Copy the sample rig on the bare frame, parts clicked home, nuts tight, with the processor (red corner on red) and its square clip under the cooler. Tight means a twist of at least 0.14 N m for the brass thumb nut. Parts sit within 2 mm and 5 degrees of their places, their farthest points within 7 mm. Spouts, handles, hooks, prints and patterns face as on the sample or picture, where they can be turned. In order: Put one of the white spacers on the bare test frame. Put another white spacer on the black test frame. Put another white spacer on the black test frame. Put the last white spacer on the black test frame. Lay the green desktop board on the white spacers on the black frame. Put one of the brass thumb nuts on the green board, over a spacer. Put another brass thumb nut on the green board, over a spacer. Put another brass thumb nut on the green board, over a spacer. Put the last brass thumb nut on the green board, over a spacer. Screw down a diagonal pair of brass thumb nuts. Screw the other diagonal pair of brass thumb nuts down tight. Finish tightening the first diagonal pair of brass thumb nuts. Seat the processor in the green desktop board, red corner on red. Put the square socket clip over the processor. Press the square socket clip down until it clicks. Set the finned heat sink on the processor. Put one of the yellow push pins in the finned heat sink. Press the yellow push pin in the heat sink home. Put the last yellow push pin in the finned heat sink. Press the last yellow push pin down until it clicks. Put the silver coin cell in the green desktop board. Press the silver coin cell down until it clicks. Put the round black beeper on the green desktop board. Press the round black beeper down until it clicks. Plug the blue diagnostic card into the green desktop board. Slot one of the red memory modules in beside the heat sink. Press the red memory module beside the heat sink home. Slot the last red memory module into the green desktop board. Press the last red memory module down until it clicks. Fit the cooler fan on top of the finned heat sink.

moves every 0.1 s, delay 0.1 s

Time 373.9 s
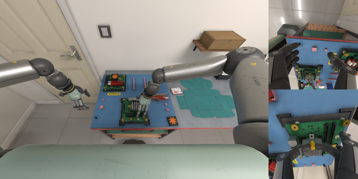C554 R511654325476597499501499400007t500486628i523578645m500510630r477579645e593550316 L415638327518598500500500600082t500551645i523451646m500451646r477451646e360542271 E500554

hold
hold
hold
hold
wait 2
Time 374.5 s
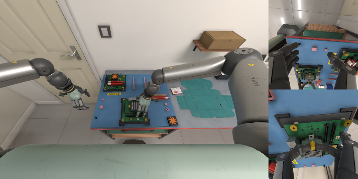C554 R511655325476597499500499400007t500486628i523578645m500510630r477579645e593550316 L415638327518598501499500600082t500551645i523451646m500451646r477451646e360542271 E500554

R502500499
R503500499
hold
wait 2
R503501501t500516489m500476484r500499500
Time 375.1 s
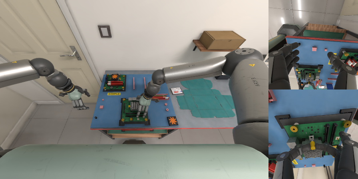C554 R511655325476597499500499400007t500486628i523578645m500510630r477579645e593550316 L415638327518598501500500600082t500551645i523451646m500451646r477451646e360542271 E500554

R505502502t500517488m500475482
R504504501t500519487m500474481
R502504499
hold
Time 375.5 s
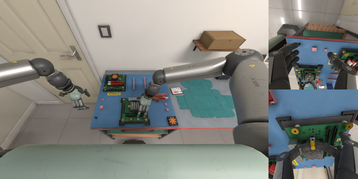C554 R512657325476597499500499400007t500486629i523578645m500510630r477578645e594551315 L415638327518598501499500600082t500551645i523451646m500451646r477451646e360542271 E500554

R501500499
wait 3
R500500500499500499500
R500500500497500498500
R499499499497500498500
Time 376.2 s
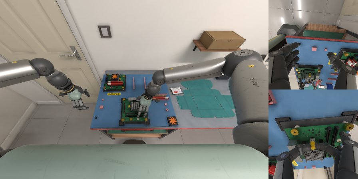C554 R512657325476597499500499400007t500486629i523578645m500511630r477578645e593552316 L415638327518598501499500600082t500551645i523451646m500451646r477451646e360542271 E500554

R499499500498500499500
hold
R501499499
hold
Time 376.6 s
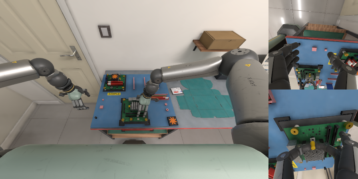C554 R512657325478597495500495400007t500486629i523578645m500511630r477578645e592551316 L415638327518598501499500600082t500551645i523451646m500451646r477451646e360542271 E500554

hold
hold
R501502499
R501504498
R501505498
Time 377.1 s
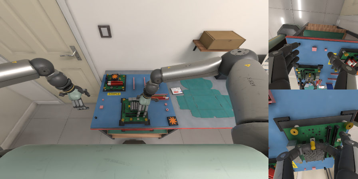C554 R512658325478597495500495400007t500486629i523578645m500511630r477578645e591551316 L415638327518598501500500600082t500551645i523451646m500451646r477451646e360542271 E500554

R501506499
R502508499
R502509498
hold
